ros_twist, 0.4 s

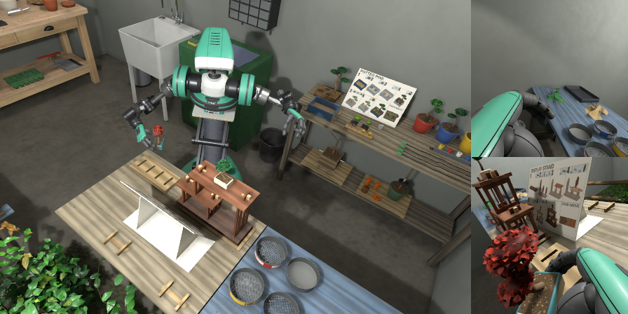R 475 -249 953, -7 79 -61, 100 9 0, 67, tips 15 4 125, 23 86 126, 7 86 125, -9 41 57, -21 39 53. L 542 454 1201, 79 -20 -58, -45 -84 -31, 58, tips 15 -10 124, 23 -84 125, 6 -83 125, -10 -40 66, -21 -39 59. Base. Camera 1702 236 2112, -72 -2 -69, -11 99 9

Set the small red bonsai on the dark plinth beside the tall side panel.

right_twist: {linear: {x: 0.000, y: 0.000, z: 0.000}, angular: {x: 0.00, y: 0.00, z: 0.00}}
right_gripper: {position: 0.052}
right_thumb: {thumb_x: 0.000, thumb_y: 0.000, thumb_z: 0.000}
right_index: {index_x: 0.000, index_y: 0.000, index_z: 0.000}
right_middle: {middle_x: 0.000, middle_y: 0.000, middle_z: 0.000}
right_ring: {ring_x: 0.000, ring_y: 0.000, ring_z: 0.000}
right_little: {little_x: 0.000, little_y: 0.000, little_z: 0.000}
left_twist: {linear: {x: 0.000, y: 0.000, z: 0.000}, angular: {x: 0.00, y: 0.00, z: 0.00}}
left_gripper: {position: 0.058}
left_thumb: {thumb_x: 0.000, thumb_y: 0.000, thumb_z: 0.000}
left_index: {index_x: 0.000, index_y: 0.000, index_z: 0.000}
left_middle: {middle_x: 0.000, middle_y: 0.000, middle_z: 0.000}
left_ring: {ring_x: 0.000, ring_y: 0.000, ring_z: 0.000}
left_little: {little_x: 0.000, little_y: 0.000, little_z: 0.000}
cmd_vel: {linear: {x: 0.046, y: 0.236}, angular: {z: -0.329}}
